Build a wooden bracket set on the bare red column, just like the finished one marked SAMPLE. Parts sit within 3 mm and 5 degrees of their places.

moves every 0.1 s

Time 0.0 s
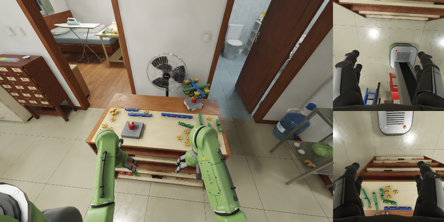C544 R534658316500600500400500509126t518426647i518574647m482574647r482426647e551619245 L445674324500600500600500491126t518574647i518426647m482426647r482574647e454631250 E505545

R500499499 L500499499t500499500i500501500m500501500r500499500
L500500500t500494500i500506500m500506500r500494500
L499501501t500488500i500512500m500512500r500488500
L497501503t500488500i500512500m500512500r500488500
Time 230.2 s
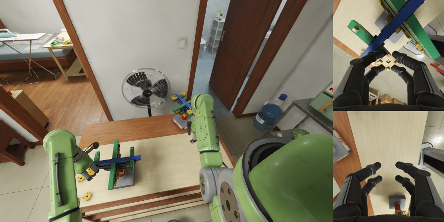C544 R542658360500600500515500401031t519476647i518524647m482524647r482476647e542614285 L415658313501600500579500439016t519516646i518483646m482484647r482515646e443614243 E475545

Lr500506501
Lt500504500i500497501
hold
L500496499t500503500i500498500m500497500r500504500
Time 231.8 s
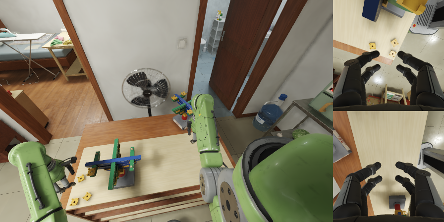C544 R542658360500600500515500401031t519476647i518524647m482524647r482476647e542614285 L388668304501600500545500411040t519528647i518472647m482472647r482528647e434621246 E475545

L483544471500518501500
L482544475500518501500
L481545480500518501500
L482542485500516501500
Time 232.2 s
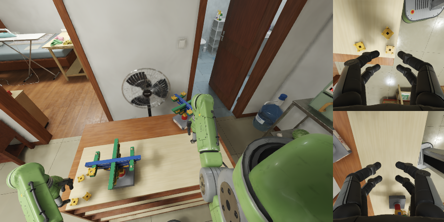C544 R542658361499600500515500401031t519476647i518524647m482524647r482476647e542614286 L380687295501600500520500402040t519528647i518472647m482472647r482528647e434632241 E475545

L485536491501512501500
L490528495501508501500
L495520498
L499512499
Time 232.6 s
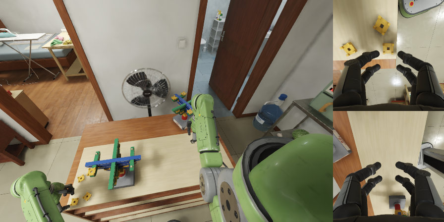C544 R542658360500600500515500401031t519476647i518524647m482524647r482476647e542614285 L376699293500600500510500401040t519528647i518472647m482472647r482528647e432636240 E475545

L500504500
hold
hold
hold
L501507499
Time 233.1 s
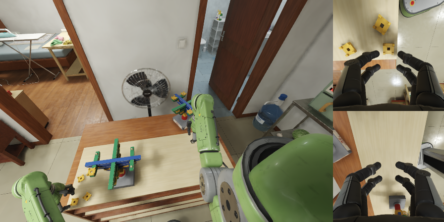C544 R542658360500600500515500401031t519476647i518524647m482524647r482476647e542614285 L376699293500600500510500401040t519528647i518472647m482472647r482528647e432636240 E475545

L500514500
L500519500
L500519499
L501515499
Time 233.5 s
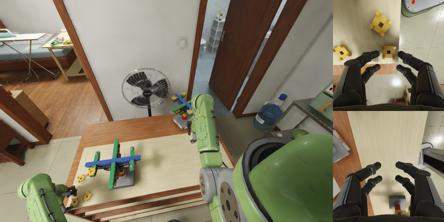C544 R542658360500600500515500401031t519476647i518524647m482524647r482476647e542614285 L376707293500600500510500401040t519528647i518472647m482472647r482528647e432638241 E475545

L501510499
L501505499500500501500
L500501499
hold
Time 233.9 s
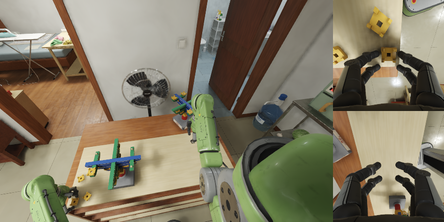C544 R542658360500600500515500401031t519476647i518524647m482524647r482476647e542614285 L376710293499600500511500401040t519528647i518472647m482472647r482528647e432638241 E475545

Lt500497500i500503500m500504500r500497500
Lt500495500i500505500m500506500r500495500
Lt500495500i500505500r500495500
Lt500495500i500505500m500505500r500495500
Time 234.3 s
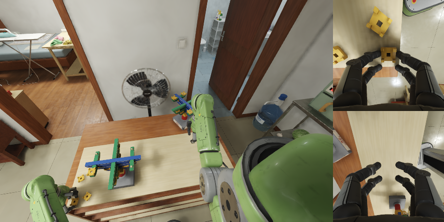C544 R542658360500600500515500401031t519476647i518524647m482524647r482476647e542614285 L376710293499600500511500401031t519523647i518476647m482478647r482524647e432638241 E475545

Lt500498499i500502499m500503499r500498499
Lt500495498i500507498m500508497r500493498
Lt500493498i500511497m500510497r500491497
Li500510497
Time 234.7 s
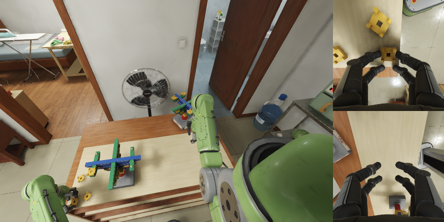C544 R542658360500600500515500401031t519476647i518524647m482524647r482476647e542614285 L376710293499600500511500401028t519522646i518478646m482486644r482517645e432638241 E475545

Lt500493498i500510497r500494498
Lm500503499
Lr500498500
L501498499
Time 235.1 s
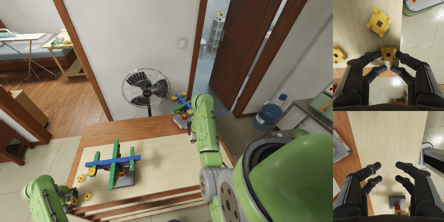C544 R542658360500600500515500401031t519476647i518524647m482524647r482476647e542614285 L376710293499600500511500401027t519521646i518478646m482489644r482512643e432638241 E475545

L501492499
L500485500
L501480501
L503478503500501499500i500509498m500499501r500502501
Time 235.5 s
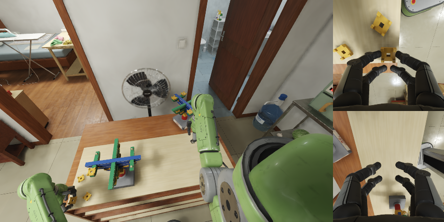C544 R542658360500600500515500401031t519476647i518524647m482524647r482476647e542614285 L376703294499600500510500401027t519521646i518478646m482490643r482512644e433637240 E475545

L504476510500506499500t500494499i500508498m500498501
L506475516500513500500
L507474520500517500500i500508498r500502500
L507473521499519500500t500496498i500507498m500498500r500502500
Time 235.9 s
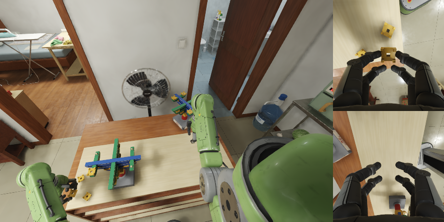C544 R542658360500600500515500401031t519476647i518524647m482524647r482476647e542614285 L378693301499600500491500400028t519521647i518477646m482488644r482514644e432634244 E475545

L506473520499519500500t500497499i500505499m500496501r500504501
L505473520500519499500i500504499m500496501r500504501
L505474520500519499500t500495499i500506499m500499501r500501501
L505473520500519500500t500493498i500510498m500504499r500496499
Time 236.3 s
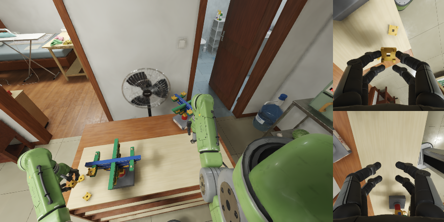C544 R542658360500600500515500401031t519476647i518524647m482524647r482476647e542614285 L381681310499600500463500407028t519521647i518477647m482485645r482517645e429630250 E475545

L506473519500519500500i500510497
L506473519500519499500t500492498i500511497m500505499r500495499
L507473519500519499500t500493498i500509498m500501500r500499500
L508473519500519500500t500495499i500507499m500498501r500502501
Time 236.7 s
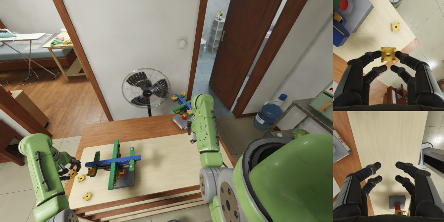C544 R542658360500600500515500401031t519476647i518524647m482524647r482476647e542614285 L383670319500600500438500422027t519521647i518477647m482489644r482513644e427624256 E475545

L511475519500519500500t500496499i500506499m500496501r500504501
L512475519500519500500t500497499i500505498m500495501r500505501
L515476519500519499500i500504499m500496501
L517477519500519499500t500497499m500497501r500503501
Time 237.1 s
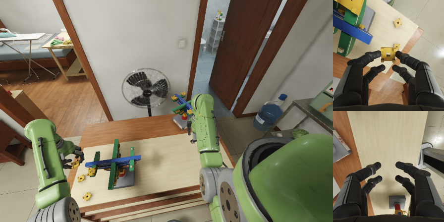C544 R542658360500600500515500401031t519476647i518524647m482524647r482476647e542614285 L389659327500600500418500443028t519521647i518477647m482485645r482517645e427618263 E475545

L520480518501519500500
L523483517501519500500i500506499m500501500r500500501
L526486515500518500500t500496499m500501500r500499500e509486510
Re500510504 L528489514500518500500e510484507
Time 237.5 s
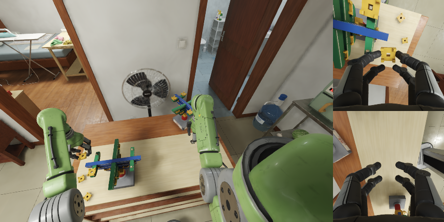C544 R542660360500600500515500401031t519476647i518524647m482524647r482476647e542615285 L399654335500600500405500468028t519521647i518477647m482485646r482518646e430614267 E475545

L530494513500517499500t500497499i500505498m500499500r500500499e511489505
L529499511500514499500i500504499r500501500
L522500508500508500500m500498500r500502500
L515505503500503500500m500499500r500501500
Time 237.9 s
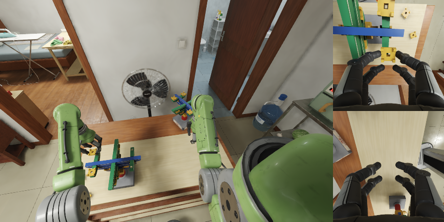C544 R542659360500600500515500401031t519476647i518524647m482524647r482476647e542617286 L410653339500600500401500485029t519521647i518477647m482483646r482519646e435611269 E475545

L507503501t500496499i500506498m500501500r500499500
L502501499t500495499i500508498m500503499r500497499
Lm500504499r500496499
Lr500498499
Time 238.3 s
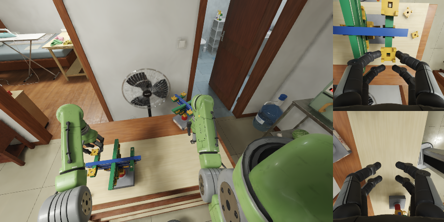C544 R542659360500600500515500401031t519476647i518524647m482524647r482476647e542617286 L411654340500600500401500485028t519521647i518477647m482486645r482516645e436612269 E475545

Li500506498m500499500r500501500
L500501500501501500500t500496499i500505499
L500504500t500497499i500504499m500497501r500503501
L500508499501501500500
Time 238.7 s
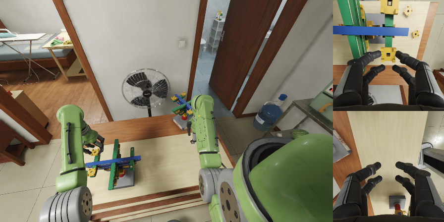C544 R542659360500600500515500401031t519476647i518524647m482524647r482476647e542617286 L411656340500600501401500486028t519521647i518477647m482484645r482518645e436612269 E475545

L500510499t500498499i500504499m500498501r500502501
L500508499
L500504499t500497499
L500501499t500496499i500506499m500501500r500499500
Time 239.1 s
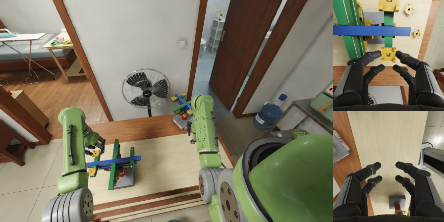C544 R542659360500600500515500401031t519476647i518524647m482524647r482476647e542617286 L411659340500600501401500487029t519522647i518477647m482483646r482519646e436614269 E475545

Lt500495499i500507498m500503499r500497499
hold
hold
L500500498t500498499i500503499m500499500r500501500
Lt500500499i500500501
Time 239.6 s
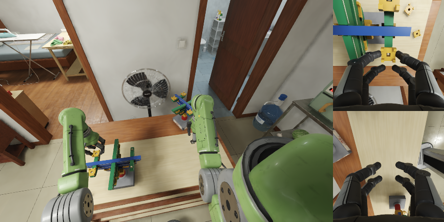C544 R542659360500600500515500401031t519476647i518524647m482524647r482476647e542617286 L411659340500600501401500486028t519522647i518477647m482486645r482516645e436615268 E475545

Lt500501500i500499500m500497501r500503501
Lt500502500i500498500m500497501r500503501
Lt500503500i500498499m500496500r500504500
Lt500503500i500497500m500496500r500504500
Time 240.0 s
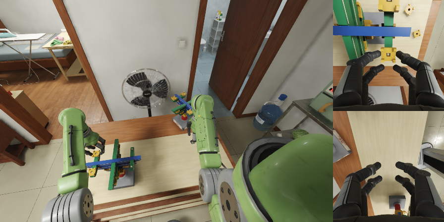C544 R542659360500600500515500401031t519476647i518524647m482524647r482476647e542617286 L411659340500600501401500486032t519524647i518475647m482482646r482520646e436615268 E475545

L500499499t500507500i500493500m500488500r500509500
Lt500505500i500495500r500509501
hold
hold
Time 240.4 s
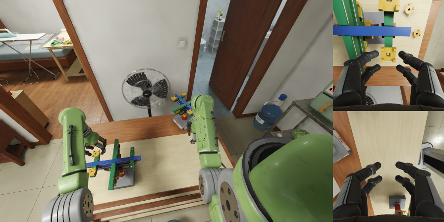C544 R542659360500600500515500401031t519476647i518524647m482524647r482476647e542617286 L411659340500600501401500486044t519530647i518470647m482472646r482528647e436615268 E475545

L500496499t500503500i500497500m500495501r500505500
L500490499r500504500
L499484498m500497500
L499480498
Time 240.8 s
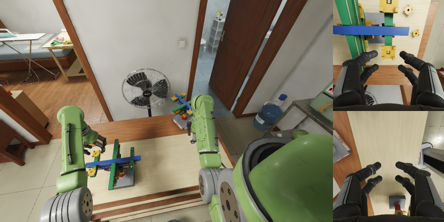C544 R542659360500600500515500401031t519476647i518524647m482524647r482476647e542617286 L411655340500600501401500486049t519532647i518468647m482468647r482533647e436613269 E475545

L492482496500499500500
L480487494500497500500
L469496491500495500500t500498500i500501500m500501500r500499500
L461505487499492500500t500495499i500507499m500506499r500494499
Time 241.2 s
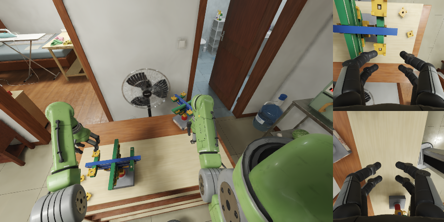C544 R542659360499600500515500401031t519476647i518524647m482524647r482476647e541617286 L403650338500600501402500482049t519532647i518467647m482467646r482533647e432609269 E475545

L460517485499491500500t500498500i500503500m500502500r500498500
L464528485500490500500t500498500m500502500r500498500
L471538485501490500500t500495499i500506499m500506499r500493499
L477543486501490501500t500499500i500502500m500501500r500498500
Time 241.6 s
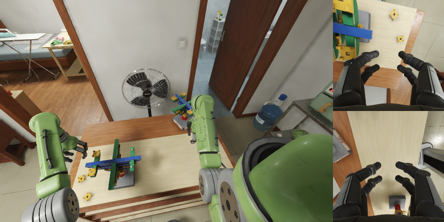C544 R542659360500600500515500401031t519476647i518524647m482524647r482476647e542617286 L388662333501600500405501468041t519528646i518471647m482471646r482529646e426614267 E475545

L482546488500490501500t500495499i500508498m500507499r500493499
L484548490500490501500t500501501i500498501m500499501r500502501
L484547491500490501500
L483546492501490501500i500496501m500497501
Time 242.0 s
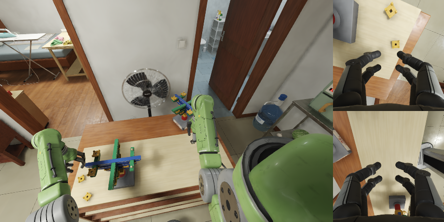C544 R542659360499600500515500401031t519476647i518524647m482524647r482476647e542617286 L380682329501600499411500454036t519527647i518474647m482474646r482527647e423622265 E475545

L484541493501492501500t500501500
L486535494501494501500
L490526496501496501500
L495518497
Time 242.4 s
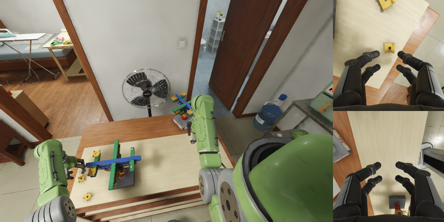C544 R542659360500600500515500401031t519476647i518524647m482524647r482476647e542617286 L374696327501600500416501446039t519528647i518472647m482472647r482528647e420624265 E475545

L498511498
L500504499500500501500
hold
hold
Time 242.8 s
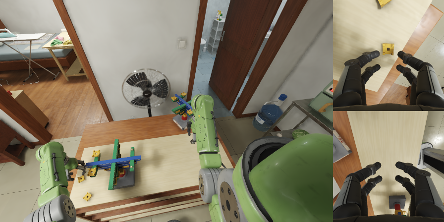C544 R542659360500600500515500401031t519476647i518524647m482524647r482476647e542617286 L373700326500600500416500446039t519528647i518472647m482472647r482528647e419625265 E475545

hold
L500507500
L500514500
L501519500
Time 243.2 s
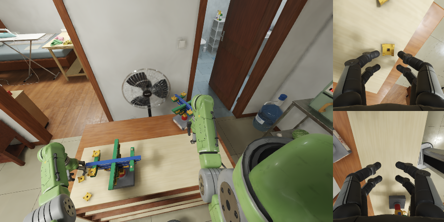C544 R542659360500600500515500401031t519476647i518524647m482524647r482476647e542617286 L373704327500600500416500446039t519528647i518472647m482472647r482528647e419625266 E475545

L501519500
L501515499501500501500
L501510498
L501504499
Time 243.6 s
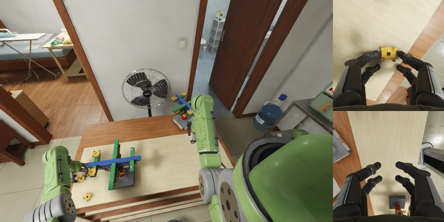C544 R542659360500600500515500401031t519476647i518524647m482524647r482476647e542617285 L373710326500600500416500446039t519528647i518472647m482472647r482528647e418625267 E475545

L501501499
hold
L500499499t500497500i500503500m500503500r500497500
Lt500495500i500505500m500505500r500494500
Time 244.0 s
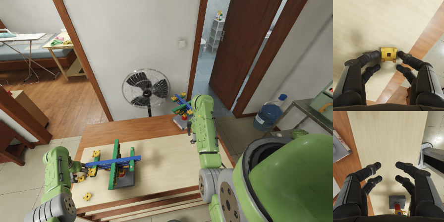C544 R542659360500600500515500401031t519476647i518524647m482524647r482476647e542617286 L373711327499600500416500446037t519526647i518473647m482473647r482527647e418626267 E475545

Lt500495500i500505500
Lt500495500i500505500m500505500r500494500
Lt500498499i500504499m500503499r500496499
Lt500494498i500509497m500508498r500492497
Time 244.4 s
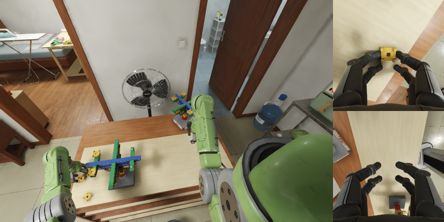C544 R542659360500600500515500401031t519476647i518524647m482524647r482476647e542617286 L373711327499600500416500446029t519522647i518477647m482479646r482520646e418626267 E475545

Lt500493497i500511496m500509497r500491496
Lt500493498i500510497
Lt500492498i500510497r500495499
Lt500493498r500498500
Lm500501500
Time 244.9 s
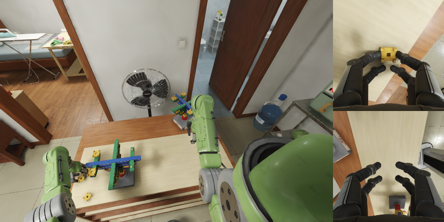C544 R542659360500600500515500401031t519476647i518524647m482524647r482476647e542617286 L373711327499600500416500446027t519522646i518478646m482487644r482512643e418626267 E475545

L501498499
L501492499
L501484499
L501476499e503501497
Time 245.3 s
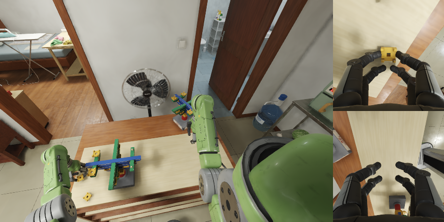C544 R542659360500600500515500401031t519476647i518524647m482524647r482476647e542617286 L373706327499600501416500446027t519522646i518478646m482487644r482512643e419626266 E475545

L503469499500501500500e504501497
L507459499500503499500
L512451500499505499500
L515448501499506500500
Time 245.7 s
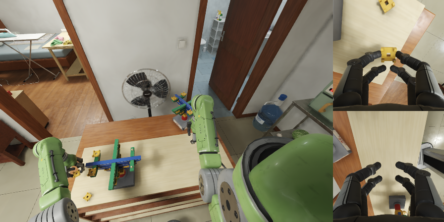C544 R542660360500600500515500401031t519476647i518524647m482524647r482476647e542617286 L377688327499600501413500450027t519522646i518478646m482487644r482512643e422626264 E475545

L518447502499506500500
L521447503499506499500
L524448504499506499500
L528451504499506499500
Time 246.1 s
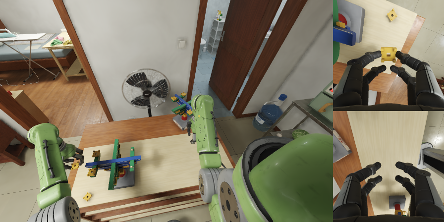C544 R542660360500600500515500401031t519476647i518524647m482524647r482476647e542617286 L386666329498600501409499458027t519522646i518478646m482487644r482512643e426620263 E475545

L532455504499506499500
L538460504499506499500
L544466503499506499500
L550476502499506499500
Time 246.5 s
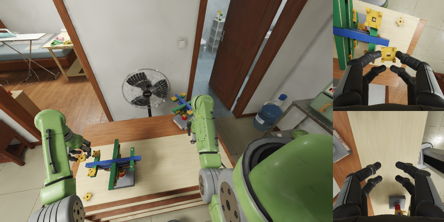C544 R542660360500600500515500401031t519476647i518524647m482524647r482476647e542617286 L403650330498600501406499466027t519522646i518478646m482487644r482512643e433612263 E475545

L554485501499506499500
L555494499499506498500
Re500501501 L556501496499506498500e522494489
L556506494499506499500
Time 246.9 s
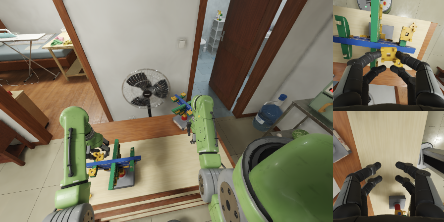C544 R542660360500600500515500401031t519476647i518524647m482524647r482476647e542618286 L426649330499600500403499474027t519522646i518478646m482487644r482512643e442609258 E475545

L556507493500506499500
L555508491500506499500
L553509490499506499500e516509490
L546509490499505499500e513510492
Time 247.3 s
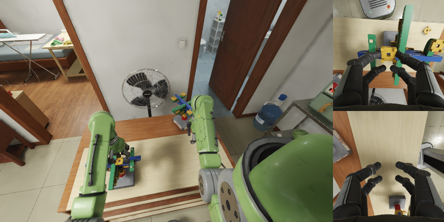C544 R541660360499600500515500401031t519476647i518524647m482524647r482476647e541618286 L449651326499600500402499483027t519522646i518478646m482487644r482512643e450611253 E475545

L538507491500504499500e510506493
L526506493e507503495
L516506495e504503497
L507504497e502502499
